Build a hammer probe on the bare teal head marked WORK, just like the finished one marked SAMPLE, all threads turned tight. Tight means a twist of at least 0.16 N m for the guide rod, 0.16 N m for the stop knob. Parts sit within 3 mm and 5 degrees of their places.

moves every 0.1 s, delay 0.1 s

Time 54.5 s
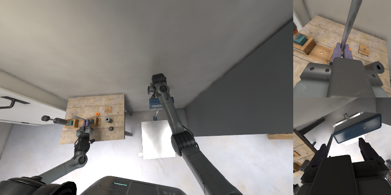C568 R514692331500600500599500486094e539633244 L379709282471545585595500532011e368617195

L504502500
L505502500
L506502500
L507502499
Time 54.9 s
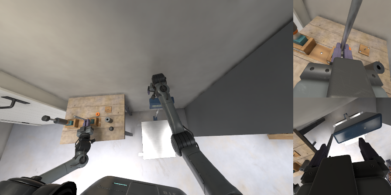C568 R514692331500600500599500486094e539633244 L380709282470544585595502533011e369618195

L508503498
L508503498
L508503497
L509503496
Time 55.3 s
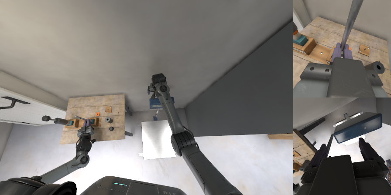C568 R514692331500600500599500486094e540633244 L380709282469544585594503533011e369619194

L508503495
L508504495
L507504494
hold
